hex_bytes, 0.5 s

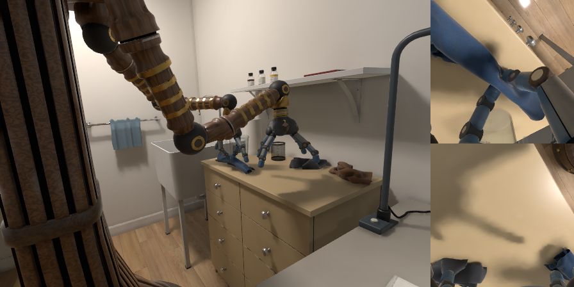R 267 250 860, 4 100 -8, -58 9 81, 195, tips 0 -136 159, 138 0 162, 0 138 161, -138 0 162. L 60 280 1123, -3 100 6, -87 0 -50, 10, tips 0 14 179, 140 0 160, -1 -16 179, -144 0 159. Base. Camera 494, -1 18 98, 100 7 0

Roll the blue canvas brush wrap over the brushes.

8137BE80B7F28087C60008008008008008008008008008008008008007F880781C800800800FFF800800800800800800800800800800800800800800800
